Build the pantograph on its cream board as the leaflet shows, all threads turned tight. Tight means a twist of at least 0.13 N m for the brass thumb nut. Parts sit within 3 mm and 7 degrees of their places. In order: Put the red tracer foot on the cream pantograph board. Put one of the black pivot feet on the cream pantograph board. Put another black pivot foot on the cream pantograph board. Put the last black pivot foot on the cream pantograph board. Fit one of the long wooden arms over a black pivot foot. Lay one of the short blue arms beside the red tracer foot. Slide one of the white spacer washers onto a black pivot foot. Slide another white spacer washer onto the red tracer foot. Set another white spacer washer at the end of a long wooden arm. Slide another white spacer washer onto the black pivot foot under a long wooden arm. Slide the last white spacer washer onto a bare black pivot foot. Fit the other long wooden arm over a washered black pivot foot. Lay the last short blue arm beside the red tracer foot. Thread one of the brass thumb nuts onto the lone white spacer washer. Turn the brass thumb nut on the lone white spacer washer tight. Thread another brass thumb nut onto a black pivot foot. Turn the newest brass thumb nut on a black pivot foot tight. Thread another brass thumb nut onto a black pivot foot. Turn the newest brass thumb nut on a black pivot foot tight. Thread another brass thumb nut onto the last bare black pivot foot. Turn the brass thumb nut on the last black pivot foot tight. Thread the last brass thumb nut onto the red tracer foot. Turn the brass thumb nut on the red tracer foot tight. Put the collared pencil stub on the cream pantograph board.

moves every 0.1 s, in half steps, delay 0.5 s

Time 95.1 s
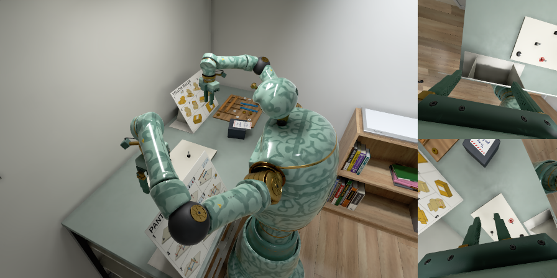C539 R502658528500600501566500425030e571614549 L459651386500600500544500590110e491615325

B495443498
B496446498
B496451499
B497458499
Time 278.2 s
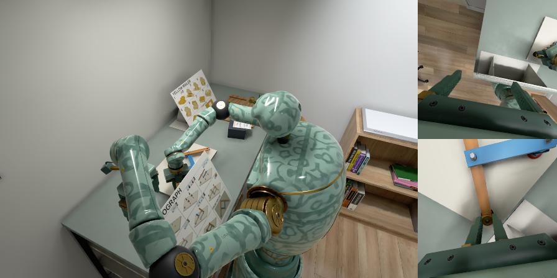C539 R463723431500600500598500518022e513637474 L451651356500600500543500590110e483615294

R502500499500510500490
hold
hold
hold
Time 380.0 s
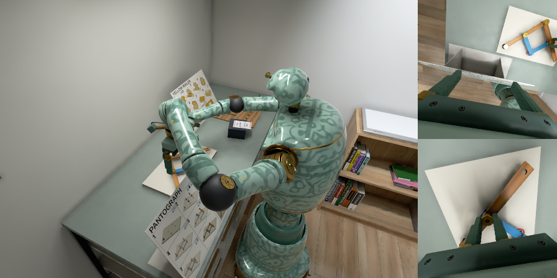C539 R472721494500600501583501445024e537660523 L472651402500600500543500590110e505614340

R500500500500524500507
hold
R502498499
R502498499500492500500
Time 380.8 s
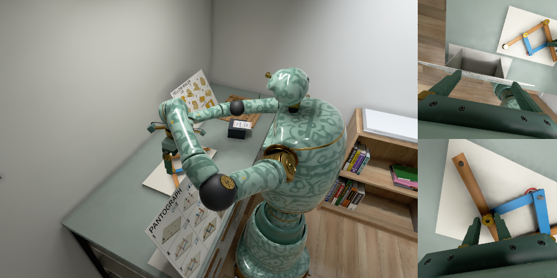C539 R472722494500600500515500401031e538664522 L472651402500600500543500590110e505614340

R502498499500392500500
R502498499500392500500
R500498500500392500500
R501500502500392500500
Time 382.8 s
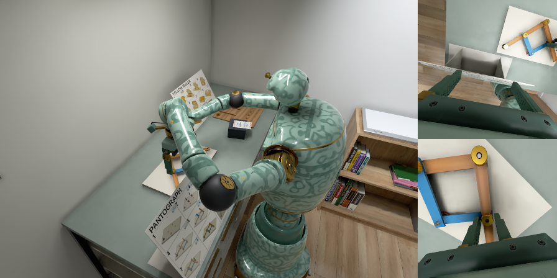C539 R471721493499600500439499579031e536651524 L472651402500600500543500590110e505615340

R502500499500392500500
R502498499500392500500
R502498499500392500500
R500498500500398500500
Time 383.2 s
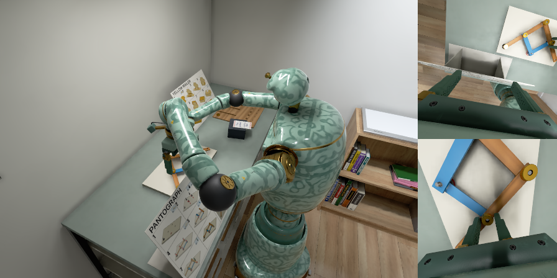C539 R471721494499600500401499513031e536649523 L472651402500600500543500590110e505615341

R500500500500436500500
R500500500502476499500
hold
R502498499500500500485
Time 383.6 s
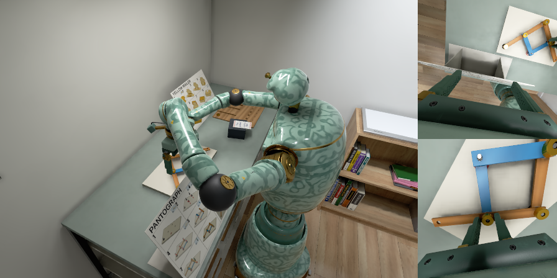C539 R472721494499600500421499439031e536648523 L472651402500600500543500590110e505615341

hold
hold
hold
hold
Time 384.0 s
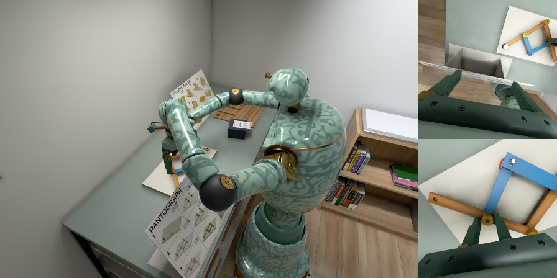C539 R471722494500600501441500419031e535647522 L472651402500600500543500590110e505615340

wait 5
R503498501500546500500
R503498501500592500500
R503498501500614500500e502512506
R502498499500614500500
R502498499500614500500
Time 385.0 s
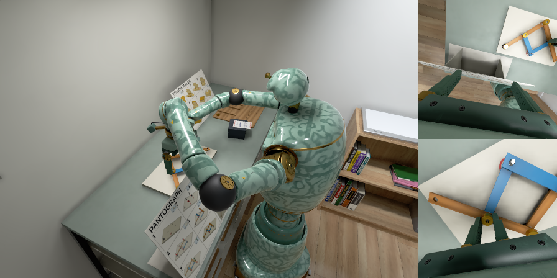C539 R472721494500600500441500419024e536647523 L472651402500600500543500590110e505615340

R502498499500614500500
R503498501500616500500
R503498501500614500500
R503498501500614500500
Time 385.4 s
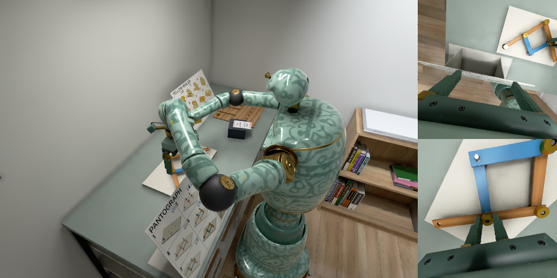C539 R472722494499600500402499479024e536649523 L472651402500600500543500590110e505615340

R503498501500614500500
R503498501500616500500
R502498499500616500500
R502498499500614500500e502516499
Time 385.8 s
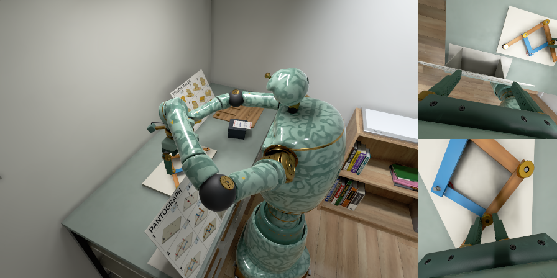C539 R472722494499600500418499558024e536651524 L472651402500600500543500590110e505615340

R503498501500614500500
R503498501499614498500
R503498501499616498500
R502498499500616500500
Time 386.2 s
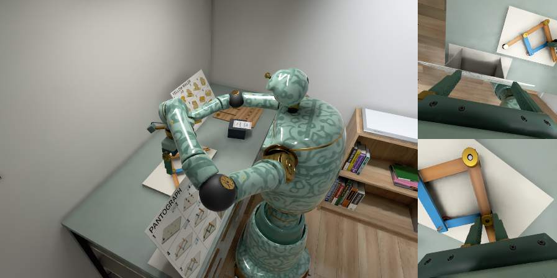C539 R472722494499600500487500599024e536652524 L472651402500600500543500590110e505615341

R502498499500614500500
R503498501500614500500
R503498501500614500500
R503498501500616500500
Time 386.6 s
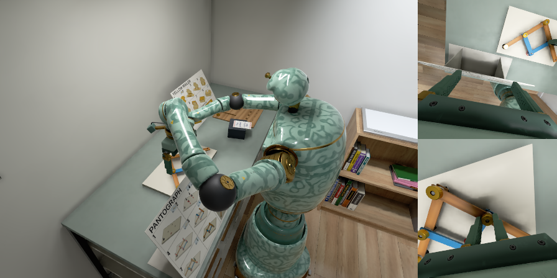C539 R472722494500600500564500577024e537655524 L472651402500600500543500590110e505615340

R502498499499616498500
R502498499499614498500e502520493
R502498499500614500500
R502498499500614500500
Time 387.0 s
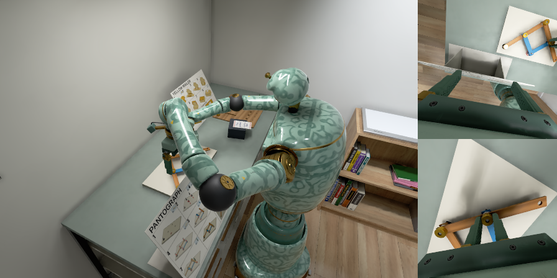C539 R472722494499600500600501505024e537658524 L472651402500600500543500590110e505615340

R502498499500608500500
R502498499500582500500
R502498499500550500510
R503498501500524500507
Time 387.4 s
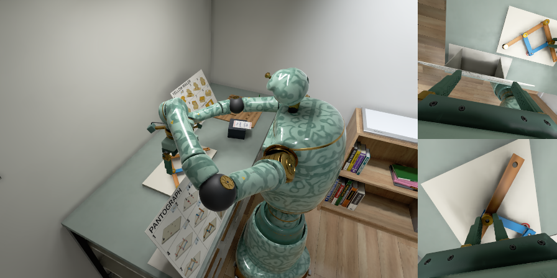C539 R472722494499600501571501429024e538661523 L472651402500600500543500590110e505615341

hold
hold
R500500500500492500500
R500500500500456500500
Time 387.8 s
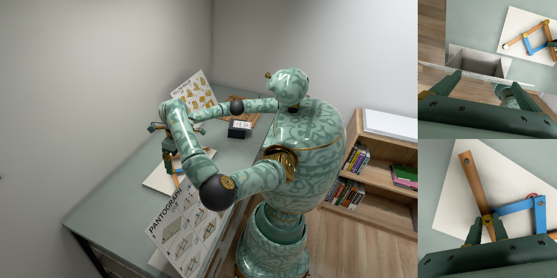C539 R472722493500600501519501402025e538663523 L472651402500600500543500590110e505615340

R502498499500416500500
R502498499500396500500
R500498500500392500500
R500498500500392500500
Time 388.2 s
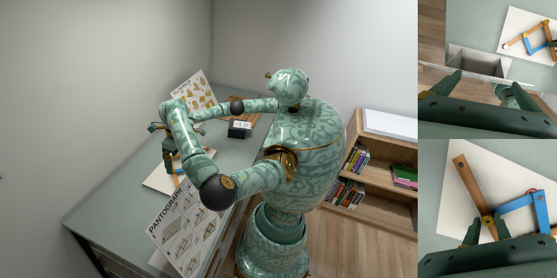C539 R472722494500600501517501401031e538664523 L472651402500600500543500590110e505615341

R500498500500392500500
R502498499500392500500
R502498499500392500500
R502498499500392500500
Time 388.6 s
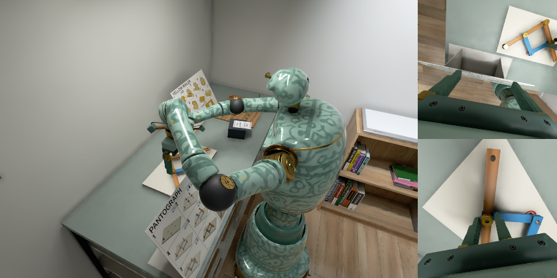C539 R472722494500600501575501434031e538661524 L472651402500600500543500590110e505615340

R500500500500392500500
R500498500500392500500
R502498499500392500500
R502498499500392500500
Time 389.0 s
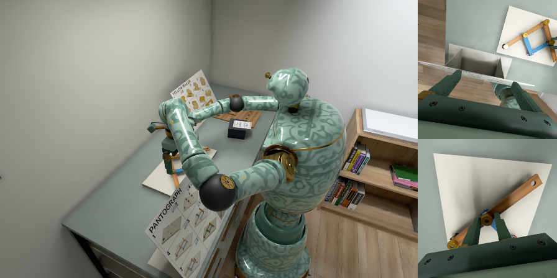C539 R472722494499600501600501506031e537657524 L472651402500600500543500590110e505615340

R500498500500392500500
R500500500500392500500e499498498
R500500500500390500500
R502498499500392500500
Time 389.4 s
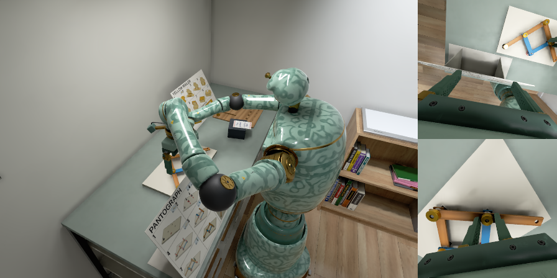C539 R472722493500600500566500575031e537655524 L472651402500600500543500590110e505615341

R502498499500390500500
R501498502500392500500
R500500500500392500500
R502500499500394500500
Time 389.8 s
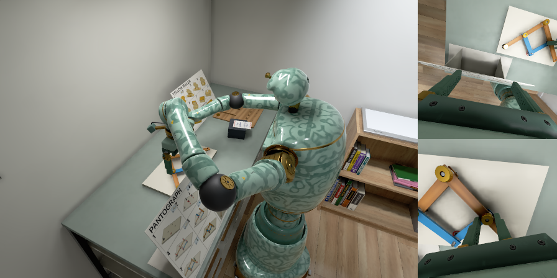C539 R472722494500600500494500600031e536653524 L472651402500600500543500590110e505615340

R502498499500392500500
R500498500500390500500
R502498499500390500500
R502498499500392500500
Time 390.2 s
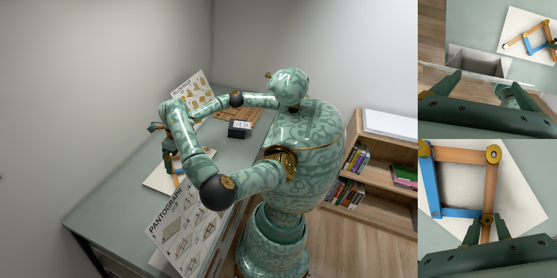C539 R472722494500600501425499566031e536651523 L472651402500600500543500590110e505615340

R500498500500392500500
R500500500500392500500
R502500499500398500500
R502498499500436500500
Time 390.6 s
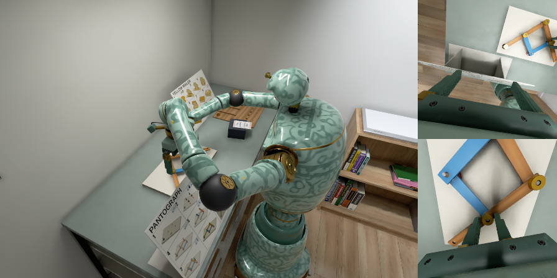C539 R472722494500600501400500494031e536649523 L472651402500600500543500590110e505615340

R500498500500476500500
hold
R502500499500500500485
hold
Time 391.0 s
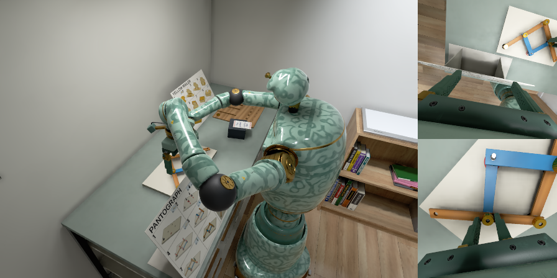C539 R472722494499600500433500426031e536647523 L472651402500600500543500590110e505615340

hold
hold
hold
R503498501500500500490
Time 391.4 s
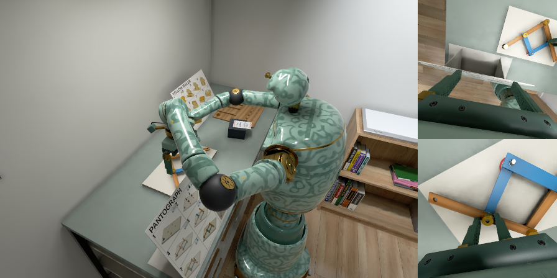C539 R472722494499600500441500419024e536647523 L472651402500600500543500590110e505615340

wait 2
R502498499499546498500
R500498500499592498500
R502498499500614500500
R503500501500616500500e501514504
R503498501500616500500
